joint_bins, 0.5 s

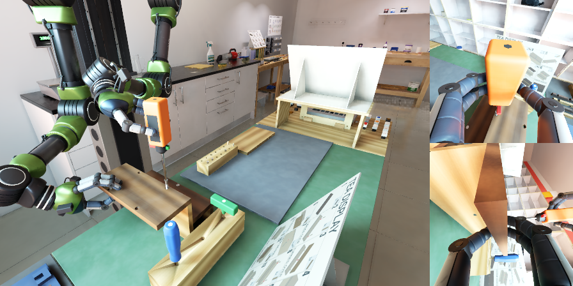R joints 53 -3 90 48 -102 -105, 420 -320 142, 56 83 1, 0 -1 100, 8, tips 0 -13 144, 12 12 146, -12 12 146. L joints -63 23 90 -45 -55 150, 530 -240 327, 87 27 -41, 31 -95 1, 35, tips 0 26 145, 12 -26 145, -12 -26 145. Torso joints 727. Base. Camera 932 -538 534, -55 70 -46, 79 61 -1

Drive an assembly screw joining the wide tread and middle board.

128 128 128 128 128 128 0 128 128 128 128 128 128 128 128 128 128 128 127 127 129 129 40 128 128 128 128 128 128 128 128 128 128 128 128 128
